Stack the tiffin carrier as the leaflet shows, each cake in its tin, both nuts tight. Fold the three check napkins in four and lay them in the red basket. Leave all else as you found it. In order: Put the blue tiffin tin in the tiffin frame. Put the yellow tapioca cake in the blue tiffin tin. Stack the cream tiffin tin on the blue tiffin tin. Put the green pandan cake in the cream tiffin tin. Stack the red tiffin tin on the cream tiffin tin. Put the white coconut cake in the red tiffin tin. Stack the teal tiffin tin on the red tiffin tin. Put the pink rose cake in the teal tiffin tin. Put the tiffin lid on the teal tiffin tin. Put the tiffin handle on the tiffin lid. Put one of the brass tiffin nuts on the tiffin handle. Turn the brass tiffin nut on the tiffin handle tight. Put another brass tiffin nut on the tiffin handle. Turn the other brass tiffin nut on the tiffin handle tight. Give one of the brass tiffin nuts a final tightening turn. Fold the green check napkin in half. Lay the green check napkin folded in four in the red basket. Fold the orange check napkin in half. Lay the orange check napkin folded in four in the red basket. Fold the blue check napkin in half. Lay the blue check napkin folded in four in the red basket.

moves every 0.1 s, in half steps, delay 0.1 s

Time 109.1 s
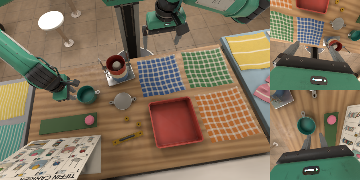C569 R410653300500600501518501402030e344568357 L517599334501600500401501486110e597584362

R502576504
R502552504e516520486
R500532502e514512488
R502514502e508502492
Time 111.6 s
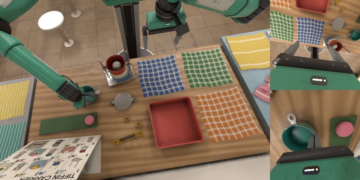C569 R412684299500600500519500402002e352580351 L518599334500600500401501486110e597584362

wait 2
R502484502
R502466504
R502438502
R502416504
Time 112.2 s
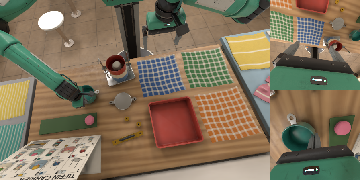C569 R412675299500600500519500402002e350577352 L517599334501600500401501486110e597584362

R504402504e484458510
R508400506e490456506
R510398506
R512398508
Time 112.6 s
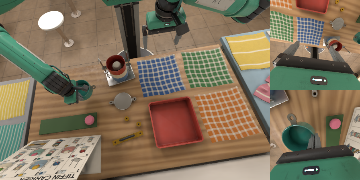C569 R413658300500600499519499402002e346569355 L517599334500600500401501486110e597584363

R512398510
R512398510
R514400512502498500500e498462504
R520402516502494500500
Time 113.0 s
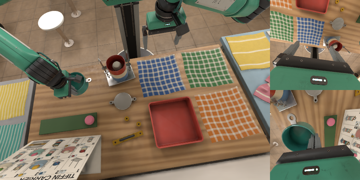C569 R415637302500600500519500402002e344561358 L517599334501600500401501486110e597584363

R532406524500494500500
R546418535500492500500
R563440547500492500500
R575462555502492500500e532478472
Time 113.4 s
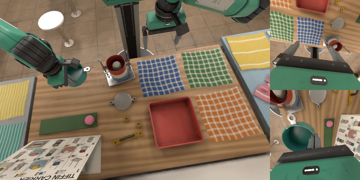C569 R424621308500600499525499403002e345555357 L517599334501600500401501486110e597584363

R581480561502492500500e540480465
R583492561500492500500
R583498563500492500500
R583498563502492500500
